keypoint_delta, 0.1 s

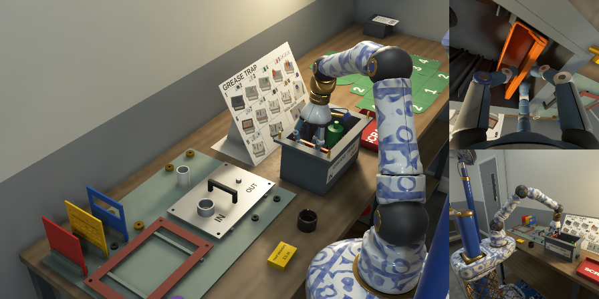R 255 914 1280, -11 99 -12, -63 -16 -76, 26, tips 0 -21 147, 18 10 147, -18 10 146. Base. Camera 1057, 0 59 81, 100 1 0

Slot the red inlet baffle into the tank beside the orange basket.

R501468500502501504496500497t500500500i500500500m500500500 B500500500
